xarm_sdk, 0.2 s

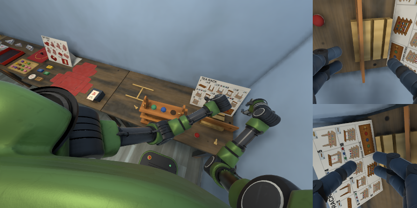R 626 -450 1089, 45 -14 -88, -88 13 -46, 24, tips 0 -21 146, 12 20 147, -12 20 147. L 576 -255 1048, 15 -17 -97, 97 -16 18, 66, tips 0 42 146, 12 -41 146, -12 -41 146. Base. Camera 98 18 1720, 48 17 -86, 33 -94 0
right.set_servo_cartesian([626.0, -450.0, 1088.5, -152.3, -3.4, -100.3])
right.set_gripper_position(159)
right.move_thumb(0.0, -20.8, 145.5)
right.move_index(11.5, 19.9, 146.7)
right.move_middle(-11.5, 20.0, 146.7)
left.set_servo_cartesian([576.0, -254.6, 1047.6, 169.6, 7.9, 79.4])
left.set_gripper_position(444)
left.move_thumb(0.0, 42.1, 145.7)
left.move_index(11.5, -40.9, 146.4)
left.move_middle(-11.5, -40.7, 146.4)
base.move(0.0, 0.0, 0.0)

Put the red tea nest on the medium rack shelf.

right.set_servo_cartesian([626.2, -448.0, 1089.4, -152.3, -3.5, -100.3])
right.set_gripper_position(162)
right.move_thumb(0.0, -20.9, 145.4)
right.move_index(11.5, 20.3, 146.5)
right.move_middle(-11.5, 20.4, 146.5)
left.set_servo_cartesian([549.1, -251.8, 1000.5, 172.9, 4.5, 76.7])
left.move_thumb(0.0, 42.4, 145.8)
left.move_index(11.5, -41.2, 146.4)
left.move_middle(-11.5, -40.6, 146.4)
base.move(0.1, 0.3, 0.0)
